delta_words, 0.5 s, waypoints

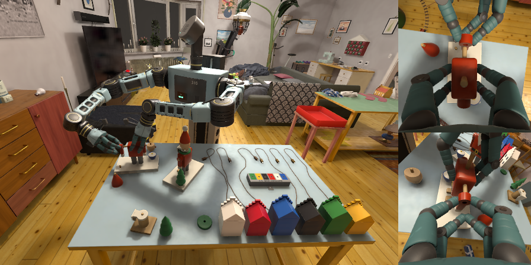R -361 496 686, 82 57 -9, 13 -34 -93, 14, tips 18 -15 130, 19 15 130, -19 6 130, -19 -4 130. L -277 488 703, -41 91 -7, -18 0 98, 34, tips 19 24 131, 19 -26 131, -19 -26 131, -19 24 131. Base. Camera 607, 2 49 87, 100 -5 0

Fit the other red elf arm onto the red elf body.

R right 11 up 1 tipaway 1 ccw 3 close 14t500527486i501457466m500462466r500539464 L left 1 near 1 close 15t500470485i500544473m500545473r500456474 B500500500
